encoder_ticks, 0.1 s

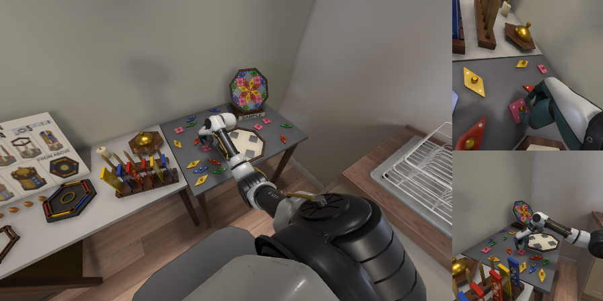R joints 33 13 77 32 -75 -31, 602 -275 818, 3 2 -100, 88 48 3, 12, tips 15 28 124, 15 66 126, 6 43 74, -10 40 66, -21 39 59. Torso joints 337. Base. Camera 79 -47 1433, 53 -37 -76, -55 -84 2
2422,2201,2930,2412,1200,1694,12,15,28,124,15,66,126,6,43,74,-10,40,66,-21,39,59,337,0,0,2048

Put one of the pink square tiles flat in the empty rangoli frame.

2421,2196,2910,2407,1216,1684,6,15,32,124,15,59,126,6,43,73,-10,40,65,-21,39,59,337,0,0,2048
